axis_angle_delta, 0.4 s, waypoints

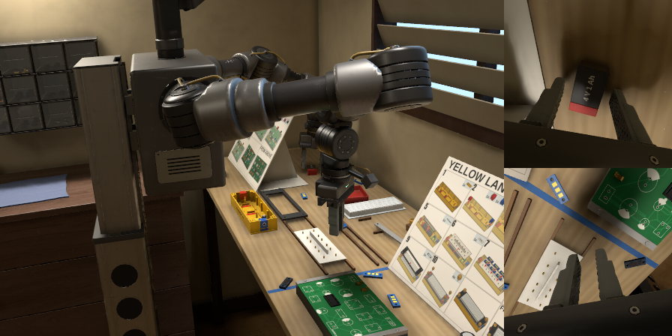R 374 -212 897, 0 1 -100, -66 -75 0, 19. L 550 507 799, -12 3 -99, 97 -21 -12, 53. Base. Camera -8 -1225 1415, 18 93 -32, 98 -21 -6

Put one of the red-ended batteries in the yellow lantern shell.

right position: 0.0 0.0 0.0
left position: 0.0 0.0 -0.9; rotation: 0.01 -1.00 -0.03 0.3
base: 0.0 0.0 0.0
